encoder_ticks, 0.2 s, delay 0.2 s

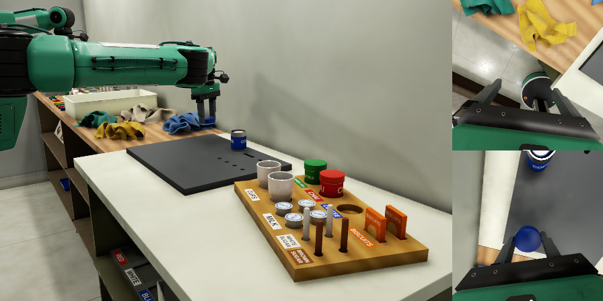R joints 86 17 -85 55 -97 90 -58, 768 -141 98, 1 -2 -100, -100 -10 -1, 55. L joints 106 58 -92 113 102 -97 56, 517 289 241, 0 0 -100, 0 -100 0, 110. Torso joints 577. Base. Camera -272 -1045 378, 75 60 -28, 62 -79 -2
3021,2244,1078,2678,946,3076,1393,55,3257,2710,999,3336,3213,942,2681,110,577,0,0,2048

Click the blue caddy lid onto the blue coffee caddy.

3060,2353,1063,2789,934,3130,1391,45,3256,2710,999,3336,3213,942,2681,110,577,0,0,2048
